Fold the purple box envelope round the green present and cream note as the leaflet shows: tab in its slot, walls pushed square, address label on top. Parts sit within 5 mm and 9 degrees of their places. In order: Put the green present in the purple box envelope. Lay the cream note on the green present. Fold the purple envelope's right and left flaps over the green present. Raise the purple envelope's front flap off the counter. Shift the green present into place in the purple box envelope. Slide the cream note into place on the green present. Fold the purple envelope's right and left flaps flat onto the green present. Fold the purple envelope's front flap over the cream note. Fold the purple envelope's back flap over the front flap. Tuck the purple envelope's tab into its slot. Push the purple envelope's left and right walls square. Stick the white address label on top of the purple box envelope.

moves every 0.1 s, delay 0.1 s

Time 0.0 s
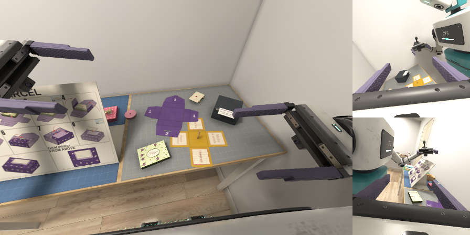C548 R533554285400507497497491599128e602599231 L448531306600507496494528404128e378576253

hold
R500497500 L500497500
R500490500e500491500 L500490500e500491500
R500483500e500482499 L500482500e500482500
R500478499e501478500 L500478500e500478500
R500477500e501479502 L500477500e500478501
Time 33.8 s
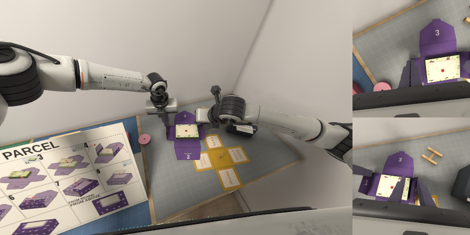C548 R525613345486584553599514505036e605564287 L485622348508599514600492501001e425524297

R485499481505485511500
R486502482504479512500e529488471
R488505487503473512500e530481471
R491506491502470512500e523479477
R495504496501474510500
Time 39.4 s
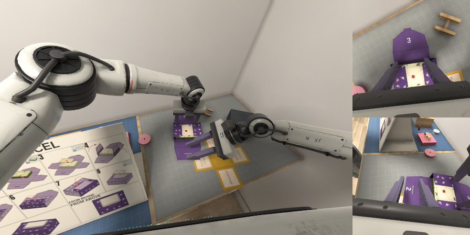C548 R508614308426567502499495600044e623556270 L509620350499597526600501501080e450526298

R500516500
R500529500
R500528500
R501520501
R501511503500499500500
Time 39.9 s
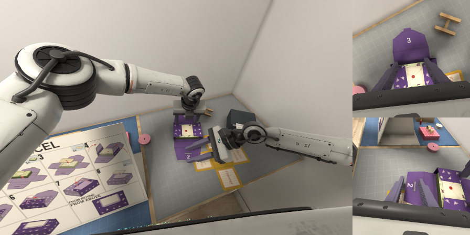C548 R508624308426567502499496600044e621560270 L509620350499597526600501501080e450526298

R500503505
R500501505
R500501506
hold
hold
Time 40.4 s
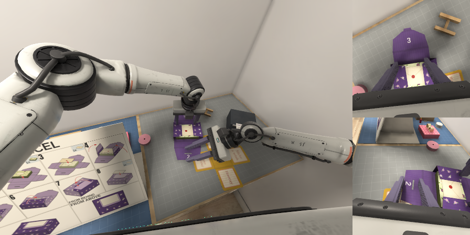C548 R508626310426567501497496600045e620562271 L509620350499597526600501501080e450526298

R501500502
R501499502
R500497502
R500496502
R500498500
R500500497
R500503497
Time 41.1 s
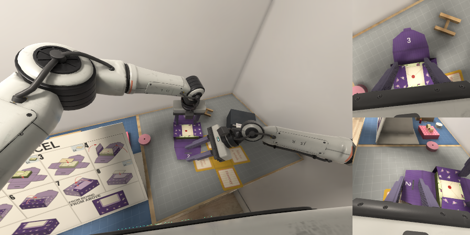C548 R508624310426567501498496600044e620561271 L509620350499597526600501501080e450526298

R500504499
R500503502e500498502
R500501505
R500499505
R500497503501501500500
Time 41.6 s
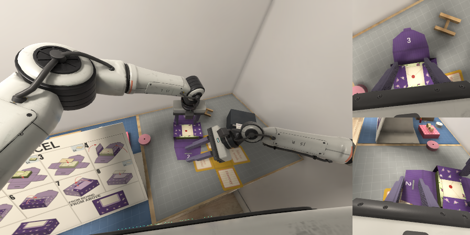C548 R508626310426567501498496600044e620561271 L509620350499597526600501501080e450526298

R501495503
R502494503
R506492504
R510490505
R512489505
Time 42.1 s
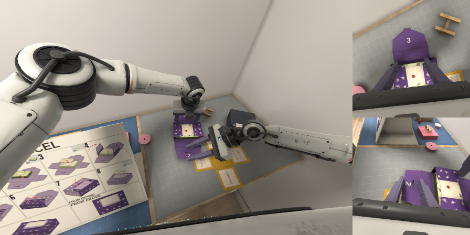C548 R509623310426567502498495600044e621559270 L509620350499597526600501501080e450526298

R512489506
R510491507500499501500
R509492509500499502500
R508492511501500503500
R507494512501500503496
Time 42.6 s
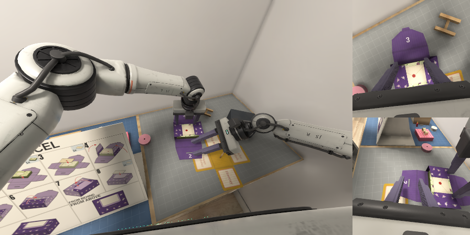C548 R515617314425566502498495600044e624556268 L509620350499597526600501501080e450526298

R506502511501500503500
R505510508501500503500
R503509505
R501503502500500501500
hold
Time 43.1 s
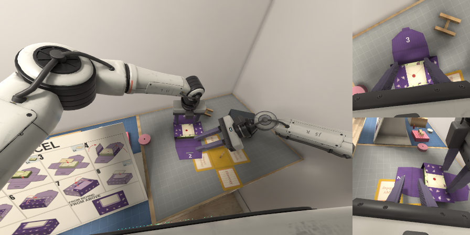C548 R519618319421562503498493600040e624557267 L509620350499597526600501501080e450526298

R500500500500500500460
hold
hold
hold
hold
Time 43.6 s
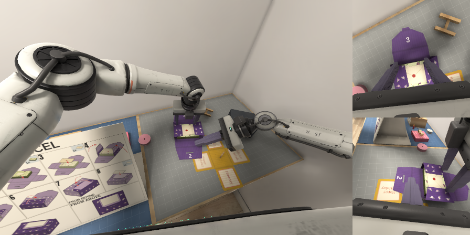C548 R519618319421561503498493600000e624557266 L509620350499597526600501501080e450526298

hold
R493499487499499498540 L501505500496500499500
R486498475498498496540 L501505500493500499500
R481504477498497495540 L500506500492499499500
R479511484499497496540 L500506500492499498500
R486516492499498498536 L501506499495500498500
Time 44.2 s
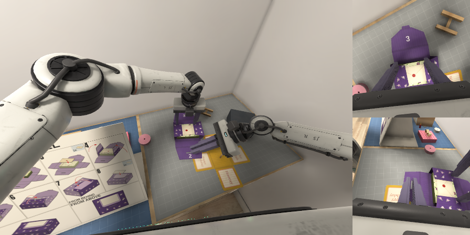C548 R512619310425566499494495600019e623557268 L509620351498599517600501502080e452530298

R496517498
R500514500
R500508501
R500503503
R501502504
